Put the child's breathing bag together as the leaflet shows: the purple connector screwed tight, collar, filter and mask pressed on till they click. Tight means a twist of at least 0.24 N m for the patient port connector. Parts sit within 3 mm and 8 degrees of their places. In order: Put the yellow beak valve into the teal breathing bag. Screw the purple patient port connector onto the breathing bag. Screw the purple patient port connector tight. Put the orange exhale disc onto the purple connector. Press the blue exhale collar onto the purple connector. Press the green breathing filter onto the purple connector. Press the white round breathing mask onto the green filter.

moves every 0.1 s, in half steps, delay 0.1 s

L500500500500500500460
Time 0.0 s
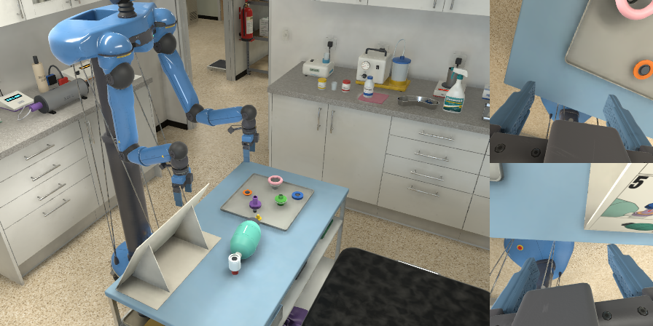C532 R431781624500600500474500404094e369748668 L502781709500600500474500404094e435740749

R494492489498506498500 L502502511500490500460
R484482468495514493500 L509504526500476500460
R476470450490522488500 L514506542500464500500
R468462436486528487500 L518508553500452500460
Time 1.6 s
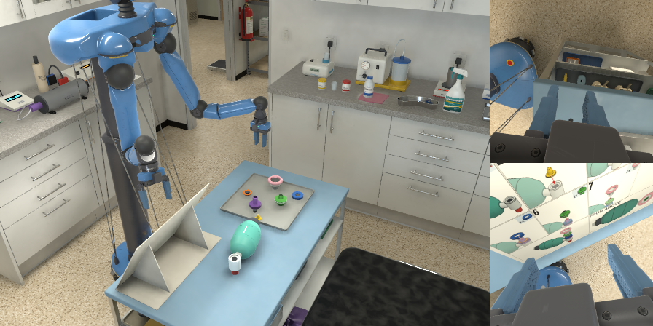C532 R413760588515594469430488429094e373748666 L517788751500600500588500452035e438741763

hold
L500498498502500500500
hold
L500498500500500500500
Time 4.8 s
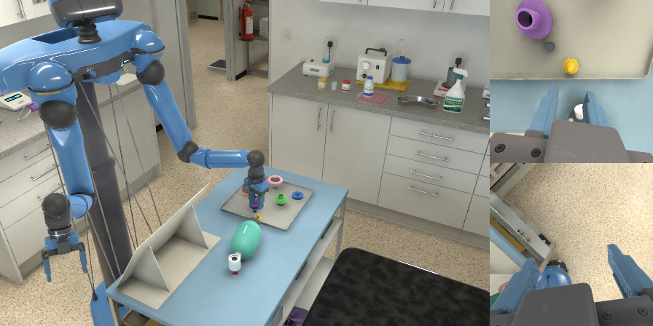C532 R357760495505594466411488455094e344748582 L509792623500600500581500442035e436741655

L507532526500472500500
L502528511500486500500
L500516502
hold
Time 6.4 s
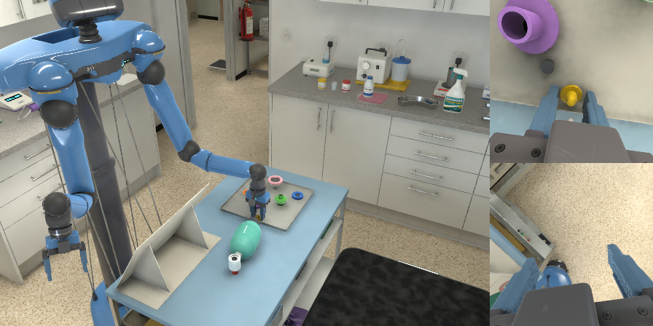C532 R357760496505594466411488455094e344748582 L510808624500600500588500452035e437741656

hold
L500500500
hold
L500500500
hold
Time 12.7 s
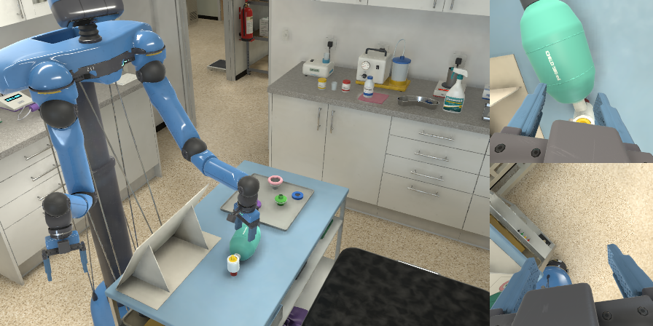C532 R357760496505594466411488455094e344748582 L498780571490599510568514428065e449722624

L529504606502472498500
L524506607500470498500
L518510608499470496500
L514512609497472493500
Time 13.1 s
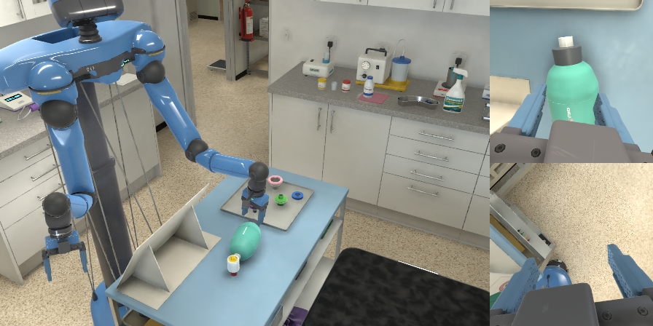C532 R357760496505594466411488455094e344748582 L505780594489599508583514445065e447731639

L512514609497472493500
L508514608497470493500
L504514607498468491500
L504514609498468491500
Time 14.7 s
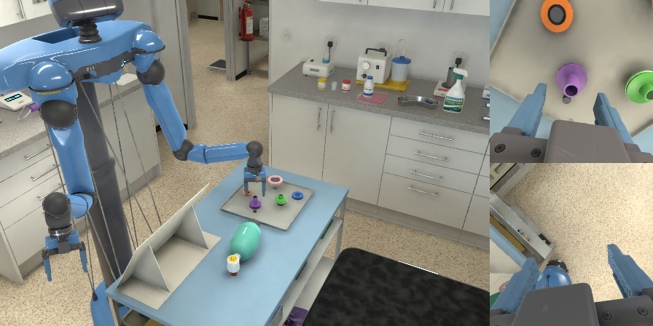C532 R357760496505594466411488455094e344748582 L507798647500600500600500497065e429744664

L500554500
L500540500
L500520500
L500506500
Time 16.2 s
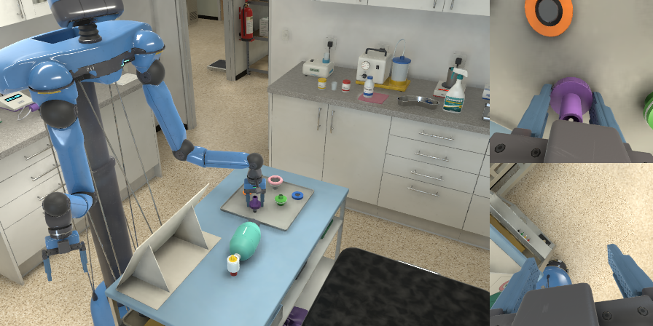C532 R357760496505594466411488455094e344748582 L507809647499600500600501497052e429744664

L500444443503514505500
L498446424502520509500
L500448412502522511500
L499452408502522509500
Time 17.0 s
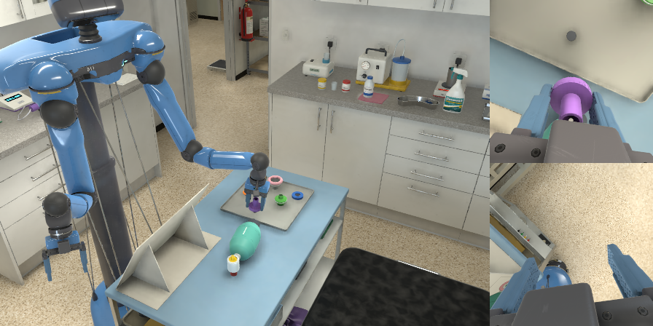C532 R357760496505594466411488455094e344748582 L506787613490599506594511468052e443736647

L490468404503520505500
L488472403501520504500
L484476401500520502500
L480480400498520500500
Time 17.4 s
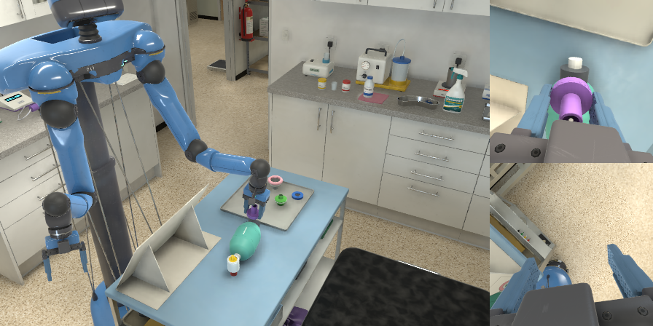C532 R357760496505594466411488455094e344748582 L504781591488599510587515454052e448728633

L476486401496520497500
L472492402495520497500
L468498401493518494500
L465504403491518492500
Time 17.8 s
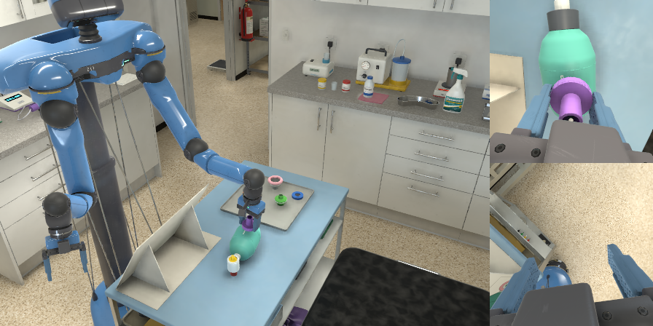C532 R357760496505594466411488455094e344748582 L498779569491599510580513441052e448720621

L462510408488518491500
L462514416488516491500
L472516441489512492500
L483518466493508494500
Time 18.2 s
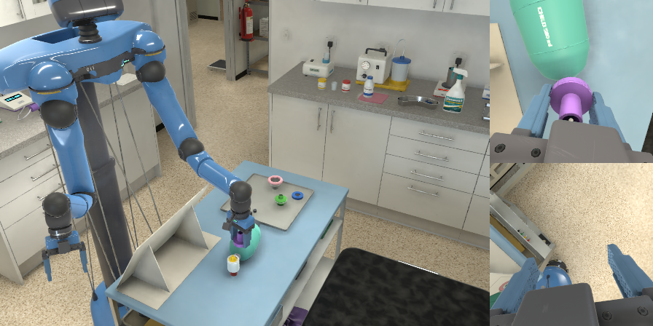C532 R357760496505594466411488455094e344748582 L490781550499600503572503431052e444716613

L493512486
L499502496498500500500
hold
hold
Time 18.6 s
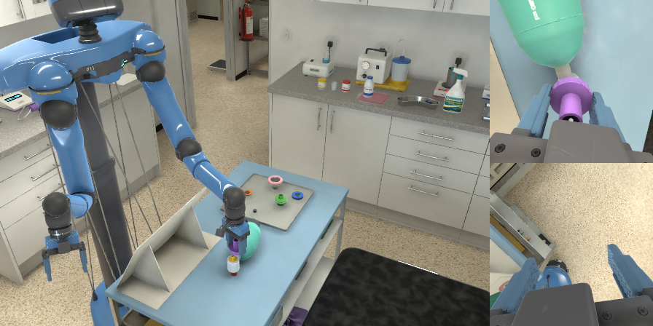C532 R357760496505594466411488455094e344748582 L489783547500600500570500429052e443716612

hold
hold
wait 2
L500500502
hold
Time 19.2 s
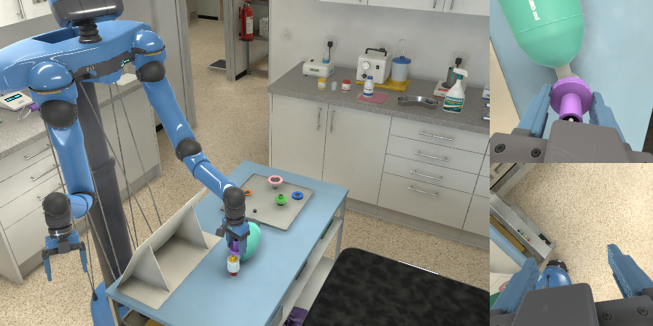C532 R357760496505594466411488455094e344748582 L489783547500600500570500429052e443716612

hold
hold
L489502492500502500500
L481506486500506500500
L481514486
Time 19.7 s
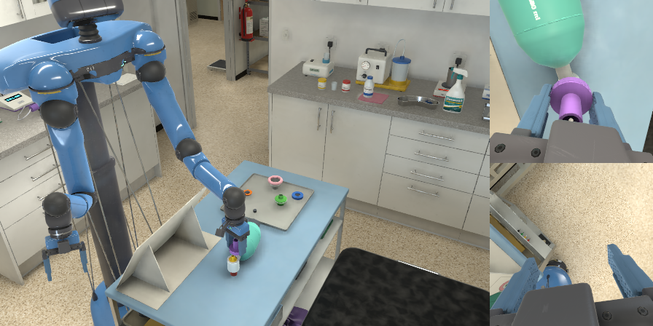C532 R357760496505594466411488455094e344748582 L487784546500600501570500428052e443716611

L488522489
L493524494500502500500
L498524500
L500518500
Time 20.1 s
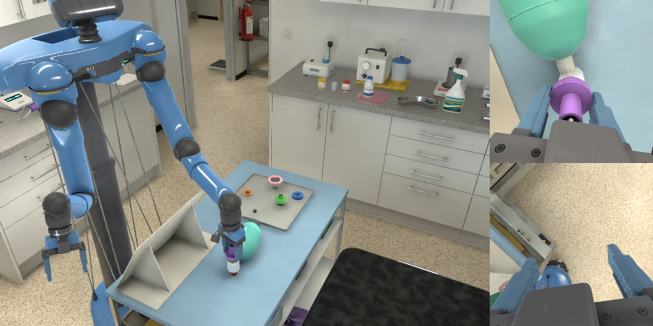C532 R357760496505594466411488455094e344748582 L485789544500600501568500427052e442714610

L502510500
hold
L500502500
hold
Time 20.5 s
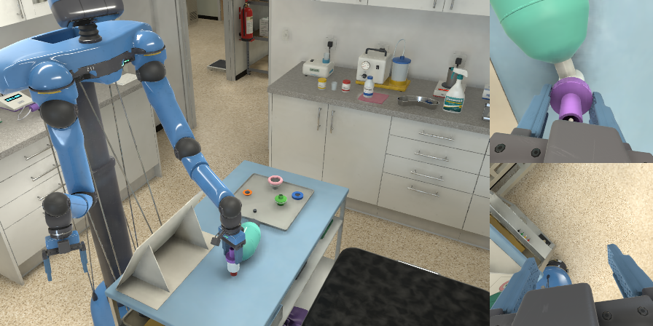C532 R357760496505594466411488455094e344748582 L485791544500600501568500427052e443713609

L500500500
L500502500
L500504502
hold
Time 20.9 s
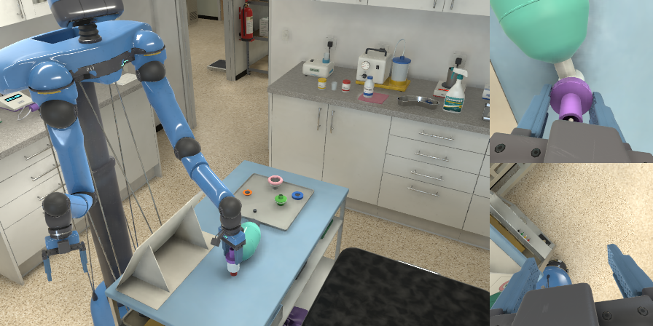C532 R357760496505594466411488455094e344748582 L485791544500600501568500427052e443713609

hold
L500500500
hold
hold
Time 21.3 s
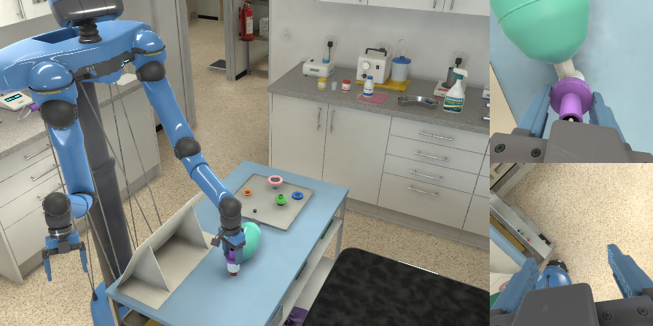C532 R357760496505594466411488455094e344748582 L485792544500600501568500427052e443713609

L500504500
L500508500500506500500
L498506500500538500500
L500502502500572500500
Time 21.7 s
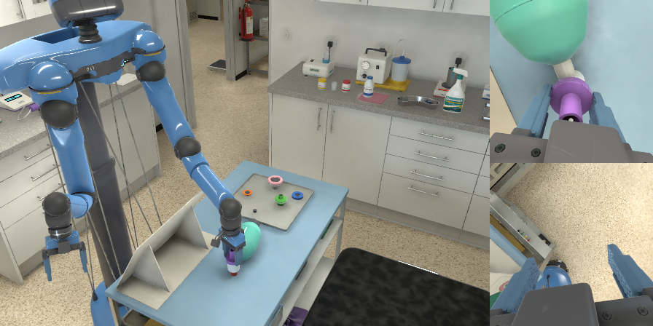C532 R357760496505594466411488455094e344748582 L485793544500600501558500419052e443712608

L500500502500592500500
L500500502500602500500
L500500502500606500500
L500500500500606500500
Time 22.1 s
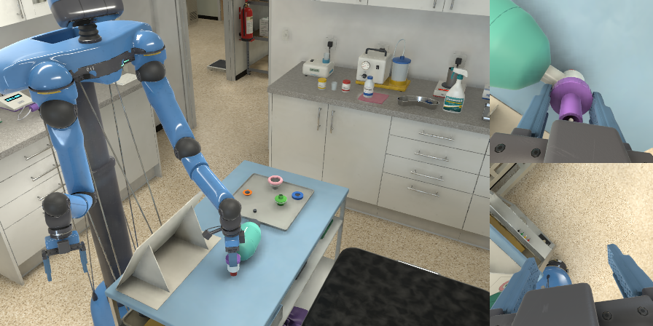C532 R357760496505594466411488455094e344748582 L485793544501600500488500401052e443713609

L502500500500606500500
L502500500500606500500
L500500500500604500500
L500498500500604500500
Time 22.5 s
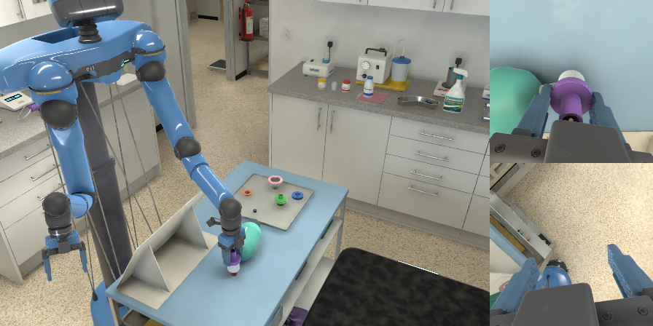C532 R357760496505594466411488455094e344748582 L485793544500600500415500448052e443713609

L500498500500606500500
L500498500500606500500
L500498500500606498500
L500498500500606498500
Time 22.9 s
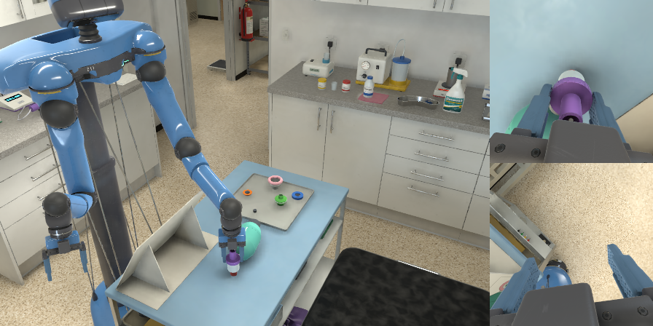C532 R357760496505594466411488455094e344748582 L485793544500600499401500516052e443713610

L500500500502606500500
L500500500502606500500
L500498500500606500500
L500498502500606498500
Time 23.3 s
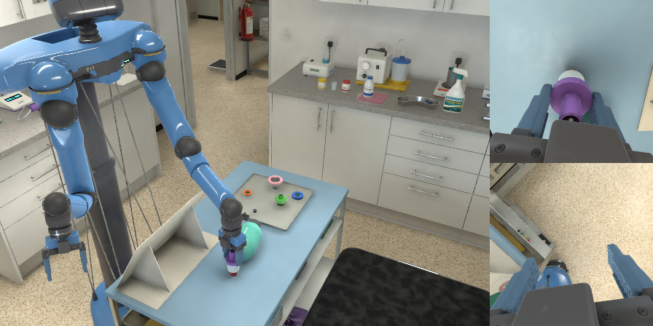C532 R357760496505594466411488455094e344748582 L485793544499600500443500582052e444712609

L500498502500606498500
L498500502500606500500
L500498500500606500500
L500498500500604500500
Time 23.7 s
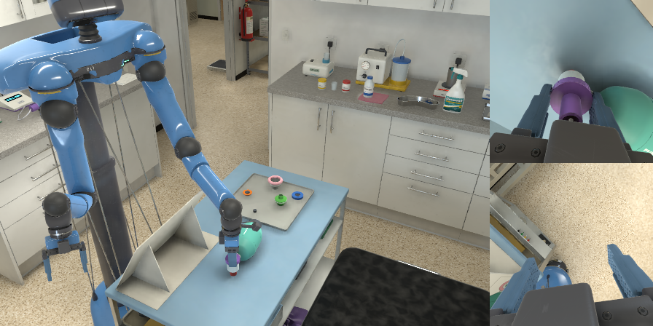C532 R357760496505594466411488455094e344748582 L485793544499600500519500598052e444712609

L500500500500592498500
L500500500500574498500
L500498500500544500500
L500498502500516500500
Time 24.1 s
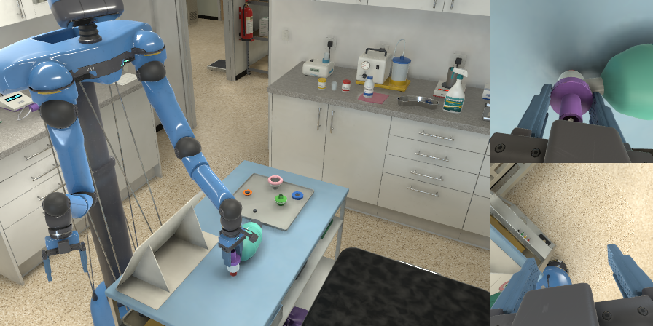C532 R357760496505594466411488455094e344748582 L485793544500600500567500574052e444712609

hold
hold
L500500500502500500512
hold
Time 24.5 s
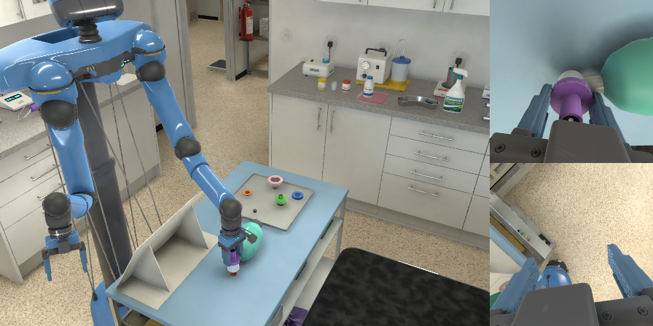C532 R357760496505594466411488455094e344748582 L485793544499600500568500573052e444712608

hold
hold
R504496501500498500474 L500494502
R522482494495484503500 L500476502500498500500
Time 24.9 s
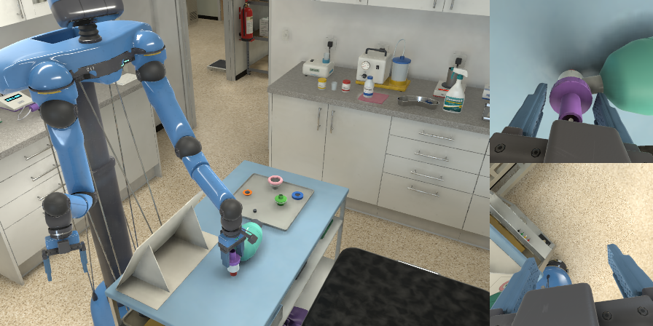C532 R357760496505594466412488455094e344748582 L485793544499600500568500573064e444712608

R544468487489466506500 L501454504500494500500
R563454483484452509500 L507432516500478500500
R576446479481446510500 L515420528502462500500
R584442481480442510500 L519432537504450503500
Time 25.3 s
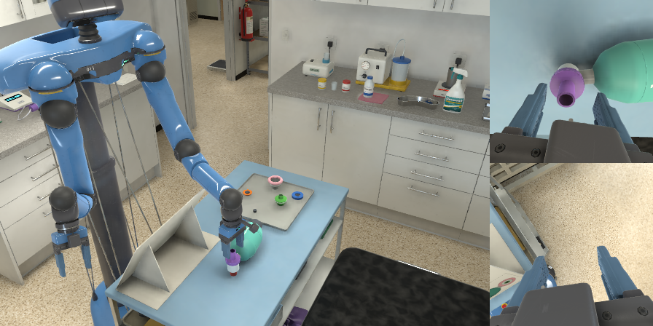C532 R372749491513590457436475427068e346748576 L487777548499600501552500585064e442718613

R587444484479442512500 L520454541504444503500
R589448486481442512500 L521470545504442501500
R590452490481442512500 L521478547504442501500
R589456494481442514500 L523482548504440501500
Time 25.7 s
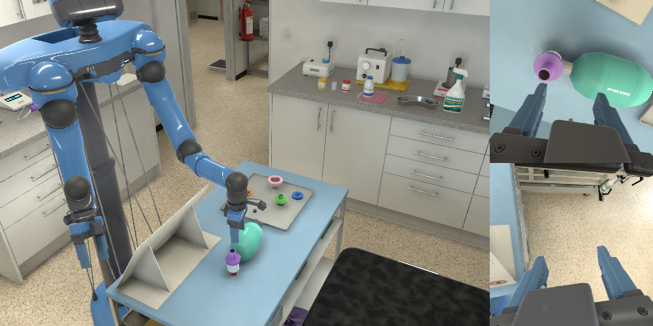C532 R389739489523585453471460413068e351747566 L491771557498600502516498599064e444721619

R590460499480440516500 L521486547504440501500
R591466505480440516500 L520490549504442501500
R591476513482442517500 L518496551502442500500
R592484519484442517500 L516500548502442498500
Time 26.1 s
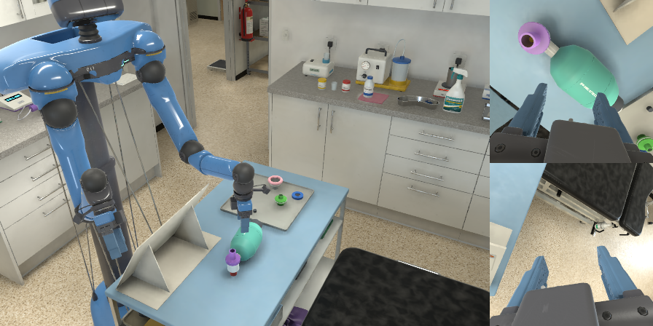C532 R410732490533582453516446417068e359744560 L495769567497600503471497596064e445725624

R591492525486442519500 L512506548502442498500
R589502533488442520500 L509512545500442498500
R586512538490442520500 L505516542501442496500
R585520544491442523500 L502518539501442496500
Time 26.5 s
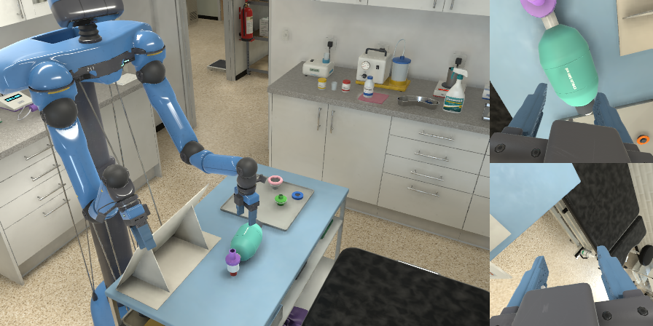C532 R432733498539584463562446443068e368742557 L498772578498600502428497570064e443730631

R582526548493442523500 L501522535498442498500
R579534551495442523500 L497528532498444498500
R576540555495444525500 L496530528498450498500
R574548558495444525500 L498528520498462498500
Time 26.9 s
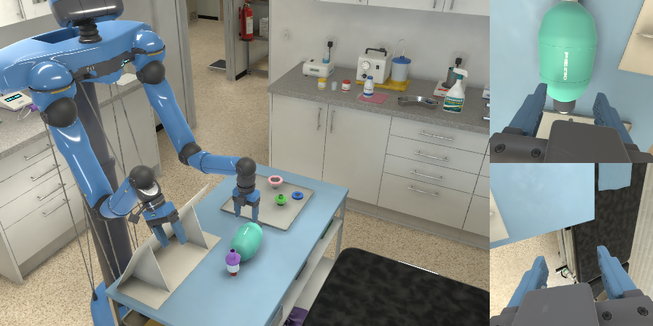C532 R447740508536590474587458474068e376739558 L497777584499600500408499539064e440734637

R571552560497442524500 L498522512498476498500
R569554561499442524500 L499512506500488498500
R567556561499442524500
R565560561499442524500
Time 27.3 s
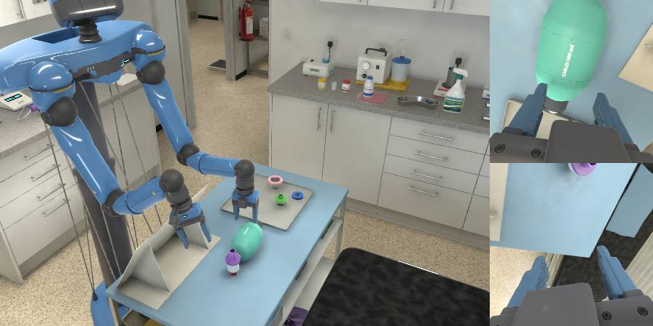C532 R463752521527595487596476516068e385736560 L497780586500600500404500528064e438736639

R563562562501442525500
R561562562503444525500
R559564559503444525500
R556562557504448521500
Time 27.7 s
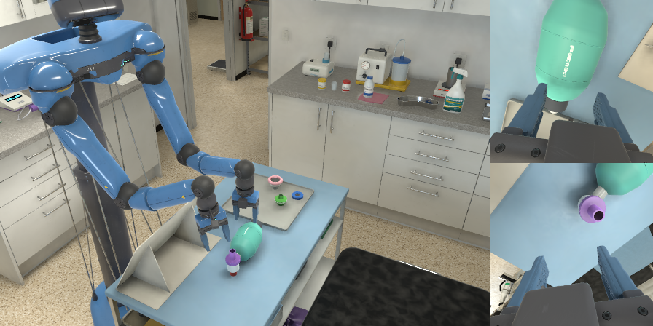C532 R476767535510599496582494556068e397729562 L497780586500600500404500528064e438736639

R549558549504454519500
R534546534501468513500
R518530520501482506500
R507514508502492502500
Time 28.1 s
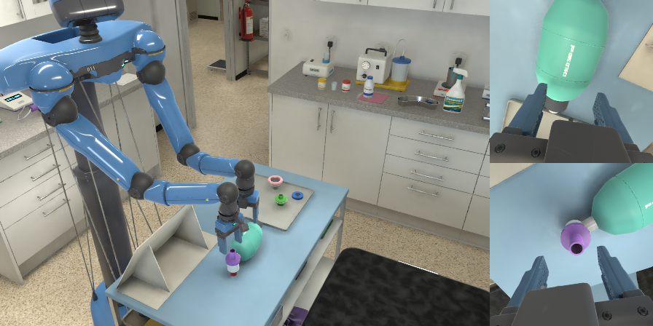C532 R484777543499600499565501576068e407721564 L497780586500600500404500528064e438736639

hold
R498500500
hold
R500500500
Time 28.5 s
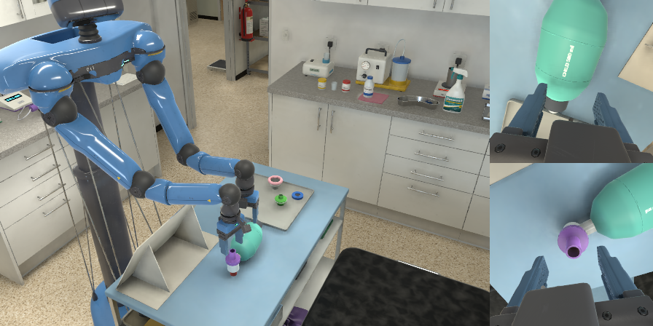C532 R484778543500600500565500576068e407721564 L497780586500600500404500528064e438735639

hold
R500504500 L500502500
R500520502 L507510497500506500500
R501540504500498500500 L515520497500510500500
R501554504 L517528497500510500500
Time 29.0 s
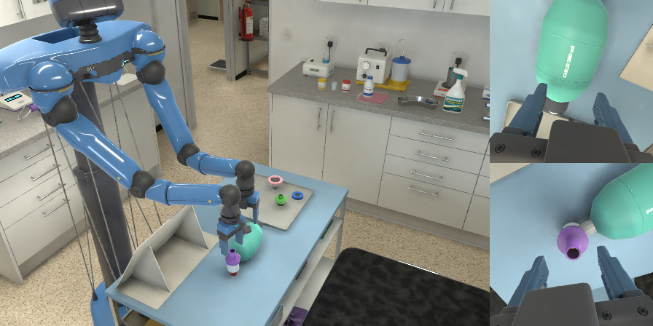C532 R485781543500600500565500576068e408721564 L498782586500600500405500531064e440735638

R502556502 L515530499500508500500
R502546500 L510526500500506500500
R502532500 L504520501
R500514500 L500510500
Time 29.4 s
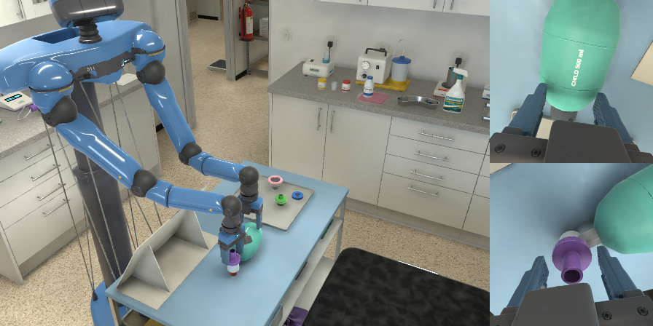C532 R485792544499600500564501577068e409719563 L501788585500600500407500536064e441734638

L500504502
R498500500
R498502500500500500472
hold
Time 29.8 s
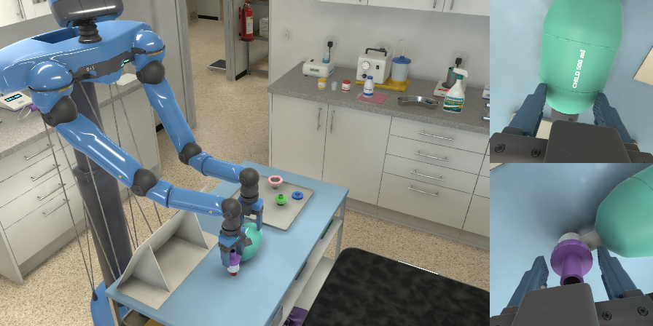C532 R485793544500600500564500577068e409719563 L501789586500600500407500536064e441734638

hold
hold
hold
hold
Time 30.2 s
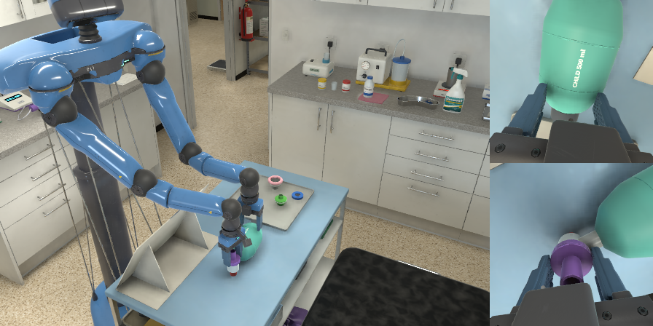C532 R485793544500600500564500577053e409719563 L501789586500600500407500536064e441734638

hold
hold
R500498500500538500500
R500500500500578500500
R500500500500598500500
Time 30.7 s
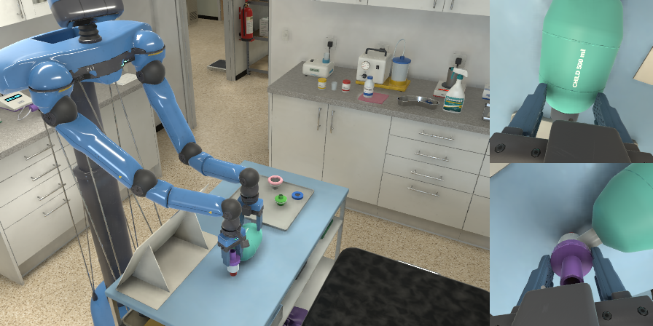C532 R485793544500600500583500555053e409719563 L501789586500600500407500536064e441734638

R500500500500604500500
R502500500500606500500
R502500502500608500500
R500500502500608500500
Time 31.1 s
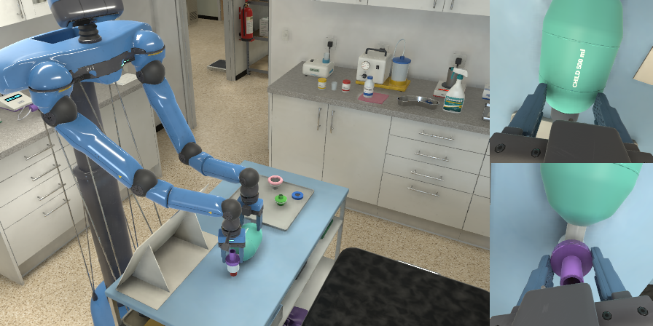C532 R485793544500600500598500478053e409719563 L501789586500600500407500536064e441734638

R500500502500608500500
R500500502500608500500
R502500502500608500500
R502500502500608500500
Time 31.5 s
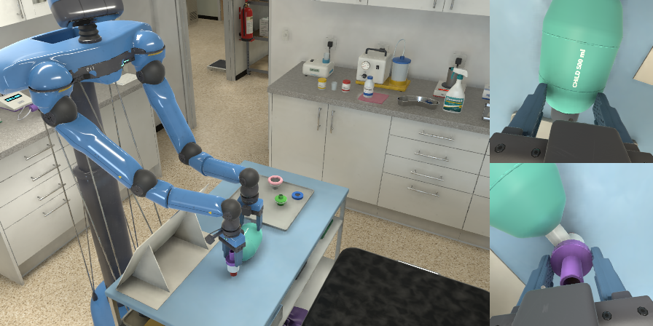C532 R485794544500600500551500414053e409719563 L501789586500600500407500536064e441734638

R500500500500608500500
R500500500500606500500
R500500500500608500500
R500500500500608500500
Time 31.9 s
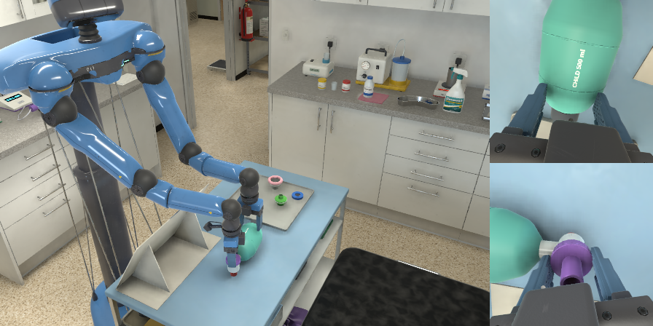C532 R485794544500600500472500404053e409719563 L501789586500600500407500536064e441734638

R500500500500608500500
R500500500500608500500
R500500500500608500500
R500500500500608500500
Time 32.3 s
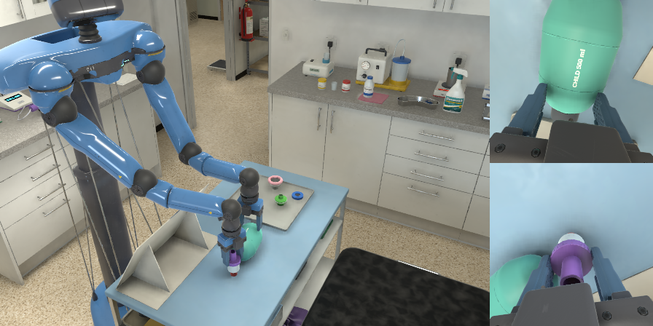C532 R485794544500600500411500455053e409719563 L501789586500600500407500536064e441734638

R500500500500606500500
R500500500500608500500
R500500500500608500500
R498500500500608500500
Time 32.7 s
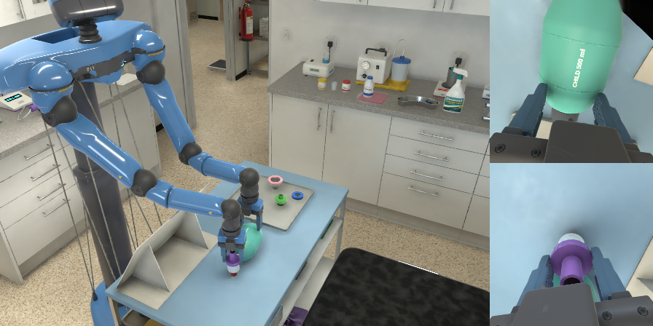C532 R485794544500600500406500534053e409719563 L501789586500600500407500536064e441734638

R498500500500606500500
R500500500500594500500
R500500500500578500500
R500500500500546500500
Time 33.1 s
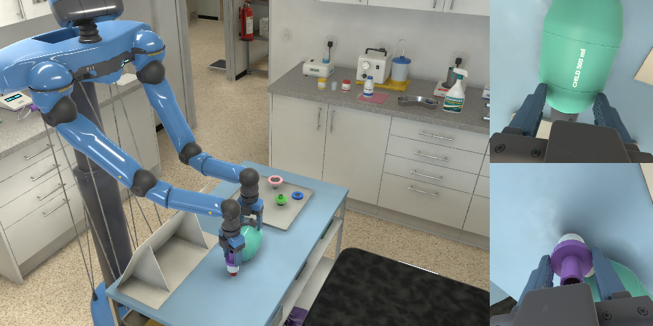C532 R484794544500600500449500586053e409720564 L501789585501600500407501536065e441734638

R503500496500520500500
hold
hold
R505500495498506498512
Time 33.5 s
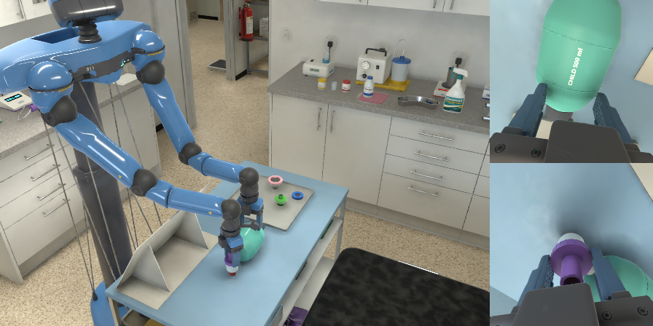C532 R484794544499600501454499589052e409719563 L501789585501600499407501536064e441734638

hold
hold
R502500498
R500494500 L498498502
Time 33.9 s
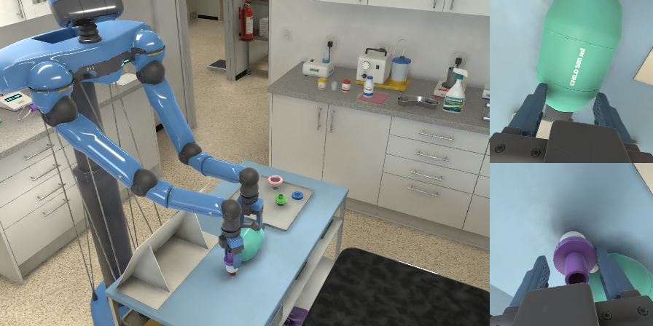C532 R485794544500600500456500590064e409719563 L501789586501600500407501536064e441734638

R498470502498500500500 L497482514500496502500
R494444499498496498500 L497466532500488500492
R489422496499486494500 L497468563500478500500
R479412492498474491500 L496482587500470500500
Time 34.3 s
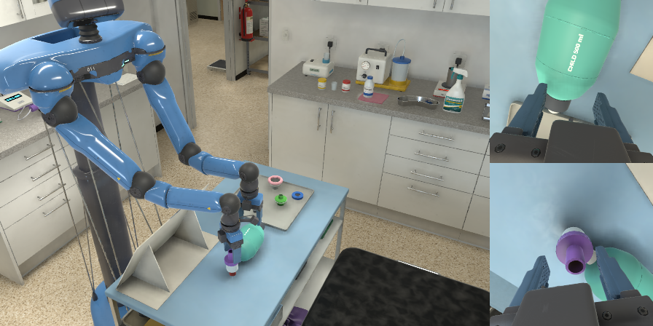C532 R483781543504600499450502586064e405723564 L501783595500600499403500525056e439737642

R472412488492462488500 L496494597500466500500
R463418482489454483500 L495502601500466500500
R455422478488450481500 L495506601502464502500
R448422475484448480500 L496508597502464500500
